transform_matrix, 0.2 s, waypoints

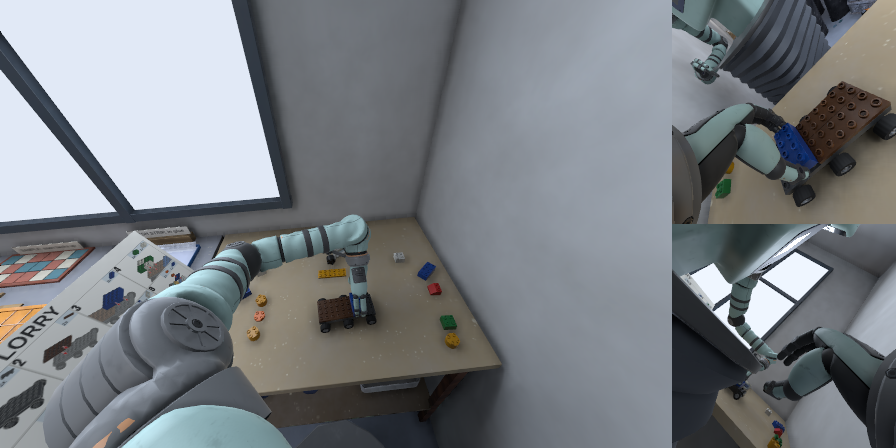R 198 -102 156, 29 82 -50, 17 47 87, 35, tips 13 16 104, 18 63 106, 4 64 105. L 393 262 56, 0 0 -100, 67 74 0, 58, tips 13 -4 105, 20 -75 105, 5 -75 105. Base. Head 40 35. Camera 103 57 623, 58 53 -63, 64 -77 -5
right matrix: -0.943 0.168 0.288 0.198 0.334 0.472 0.816 -0.102 0.001 0.865 -0.501 0.156; gripper: 0.035; thumb: 0.013 0.016 0.104; index: 0.018 0.063 0.106; middle: 0.004 0.064 0.105
left matrix: -0.742 0.670 -0.004 0.393 0.670 0.742 0.002 0.262 0.004 -0.001 -1.000 0.056; gripper: 0.058; thumb: 0.013 -0.004 0.105; index: 0.020 -0.075 0.105; middle: 0.005 -0.075 0.105
base: 0.000 0.000 0.000
head: 0.698 0.612

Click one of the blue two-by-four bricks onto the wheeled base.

right thumb: 0.013 0.015 0.104
left matrix: -0.748 0.664 -0.005 0.394 0.664 0.748 0.001 0.263 0.005 -0.002 -1.000 0.058; gripper: 0.044; thumb: 0.014 -0.022 0.103; index: 0.019 -0.065 0.105; middle: 0.005 -0.065 0.104
